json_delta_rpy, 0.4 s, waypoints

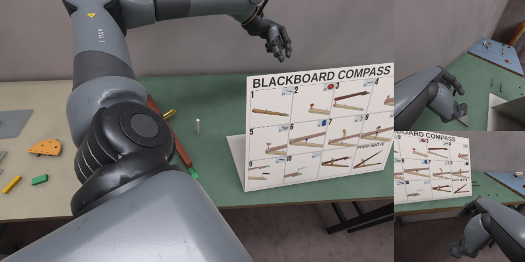R 454 -153 68, -24 44 -87, 87 49 1, 36, tips 17 10 124, 27 82 125, 6 44 75, -13 40 67. L 618 373 192, 7 -71 -70, -96 -25 16, 8, tips 17 -29 122, 25 -63 123, 6 -44 74, -13 -41 66. Base. Head 57 51. Camera 92 64 493, 34 52 -78, 84 -55 0

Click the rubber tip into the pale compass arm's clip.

{"right": {"position": {"x": 0.1, "y": 0.1, "z": -0.1}, "thumb": {"thumb_x": -0.1, "thumb_y": 0.0, "thumb_z": 0.0}, "index": {"index_x": 0.1, "index_y": -0.2, "index_z": 0.0}, "middle": {"middle_x": 0.0, "middle_y": 0.0, "middle_z": -0.4}, "ring": {"ring_x": 0.0, "ring_y": 0.5, "ring_z": 0.0}}, "left": {"position": {"x": 85.2, "y": 44.4, "z": -119.5}, "rotation": {"roll": -9.7, "pitch": 3.9, "yaw": 18.5}, "grip": 0.16, "thumb": {"thumb_x": -1.1, "thumb_y": 4.4, "thumb_z": 1.7}, "index": {"index_x": 0.0, "index_y": -5.8, "index_z": 2.1}, "middle": {"middle_x": 0.0, "middle_y": -0.3, "middle_z": 1.2}, "ring": {"ring_x": 0.0, "ring_y": 1.0, "ring_z": 0.9}}, "base": {"forward": -0.2, "left": 0.0, "turn_left": 0.0}}
